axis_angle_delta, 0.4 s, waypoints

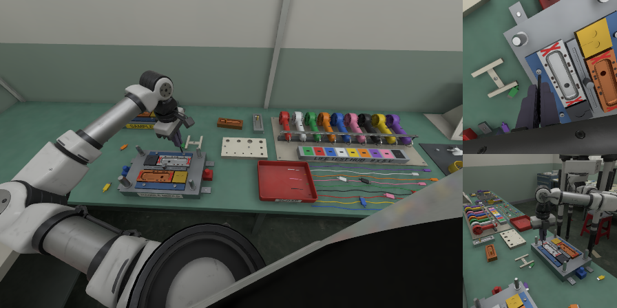R 700 -3 121, 0 0 -100, -79 62 0, 4. Base. Head -22 52. Camera 240 -28 586, 57 -23 -79, -38 -93 0

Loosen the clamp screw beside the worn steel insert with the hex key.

position: -0.1 -0.3 -0.6; rotation: 0.00 -0.01 -1.00 16.2; gripper: 0.0
base: 0.0 0.0 0.0
